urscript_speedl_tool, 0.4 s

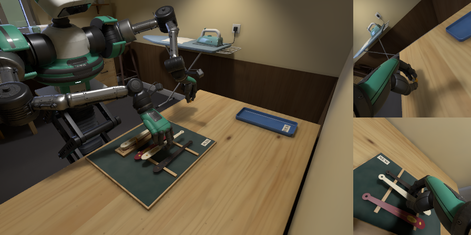R -54 455 560, 0 100 0, 77 0 -63, 17, tips 15 31 125, 23 63 126, 7 62 126, -10 41 62, -21 39 56. L 59 422 855, 1 100 1, -51 2 -86, 11, tips 15 -33 124, 24 -59 125, 6 -59 125, -10 -41 61, -21 -40 56. Base. Camera 508, 0 52 85, 100 1 0

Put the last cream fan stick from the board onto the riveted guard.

speedl(in_tool([-0.004, -0.150, -0.025, 0.00, 0.00, -0.02]), a=5) # right
rq_move(251) # right
set_thumb([0.000, 0.000, 0.000]) # right
set_index([0.000, 0.000, 0.000]) # right
set_middle([0.000, 0.000, 0.000]) # right
set_ring([0.000, 0.000, 0.000]) # right
set_little([0.000, 0.000, 0.000]) # right
speedl(in_tool([0.000, 0.000, 0.000, 0.00, 0.00, 0.00]), a=5) # left
rq_move(255) # left
set_thumb([0.000, 0.000, 0.000]) # left
set_index([0.000, 0.000, 0.000]) # left
set_middle([0.000, 0.000, 0.000]) # left
set_ring([0.000, 0.000, 0.000]) # left
set_little([0.000, 0.000, 0.000]) # left
set_base([0.000, 0.000, 0.000])
